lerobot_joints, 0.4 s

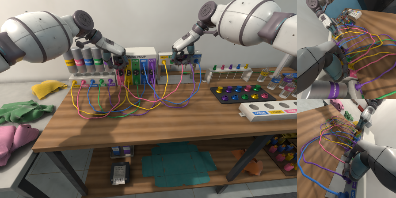R joints 135 34 -98 53 126 -74 -75, 950 -242 940, 14 -9 -99, 4 100 -9, 0, tips 27 47 134, 28 67 137, 9 54 86. L joints 127 31 -86 63 118 -65 -64, 942 99 930, 19 -4 -98, -5 100 -5, 0, tips 24 -48 133, 28 -67 135, 9 -54 88. Torso joints 287. Base. Head -5 38. Camera 257 -7 1249, 79 -6 -61, -8 -100 0
{"right_j1.pos": 134.6, "right_j2.pos": 33.8, "right_j3.pos": -98.3, "right_j4.pos": 53.3, "right_j5.pos": 125.9, "right_j6.pos": -74.0, "right_j7.pos": -75.2, "right_grip.pos": 0, "right_thumb_x.pos": 27.1, "right_thumb_y.pos": 46.7, "right_thumb_z.pos": 133.9, "right_index_x.pos": 27.8, "right_index_y.pos": 67.2, "right_index_z.pos": 136.9, "right_middle_x.pos": 8.8, "right_middle_y.pos": 54.3, "right_middle_z.pos": 86.3, "left_j1.pos": 127.1, "left_j2.pos": 30.9, "left_j3.pos": -85.7, "left_j4.pos": 62.9, "left_j5.pos": 117.7, "left_j6.pos": -65.1, "left_j7.pos": -64.0, "left_grip.pos": 0, "left_thumb_x.pos": 23.7, "left_thumb_y.pos": -47.7, "left_thumb_z.pos": 133.5, "left_index_x.pos": 27.9, "left_index_y.pos": -66.8, "left_index_z.pos": 135.3, "left_middle_x.pos": 8.9, "left_middle_y.pos": -54.0, "left_middle_z.pos": 88.2, "t1.pos": 286.6, "forward.pos": 0.0, "left.pos": 0.0, "turn_left.pos": 0.0, "pan.pos": -4.6, "tilt.pos": 38.2}

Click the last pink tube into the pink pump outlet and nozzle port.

{"right_j1.pos": 134.0, "right_j2.pos": 32.3, "right_j3.pos": -98.0, "right_j4.pos": 50.1, "right_j5.pos": 126.2, "right_j6.pos": -74.8, "right_j7.pos": -76.4, "right_grip.pos": 0, "right_thumb_x.pos": 25.1, "right_thumb_y.pos": 57.7, "right_thumb_z.pos": 128.8, "right_index_x.pos": 29.5, "right_index_y.pos": 56.2, "right_index_z.pos": 130.8, "right_middle_x.pos": 8.8, "right_middle_y.pos": 54.3, "right_middle_z.pos": 84.7, "left_j1.pos": 127.3, "left_j2.pos": 28.0, "left_j3.pos": -85.7, "left_j4.pos": 58.0, "left_j5.pos": 117.8, "left_j6.pos": -68.3, "left_j7.pos": -67.3, "left_grip.pos": 0, "left_thumb_x.pos": 24.6, "left_thumb_y.pos": -53.1, "left_thumb_z.pos": 131.0, "left_index_x.pos": 28.4, "left_index_y.pos": -63.3, "left_index_z.pos": 133.8, "left_middle_x.pos": 8.8, "left_middle_y.pos": -54.0, "left_middle_z.pos": 88.1, "t1.pos": 286.7, "forward.pos": -0.1, "left.pos": 0.0, "turn_left.pos": 0.0, "pan.pos": -4.5, "tilt.pos": 38.2}
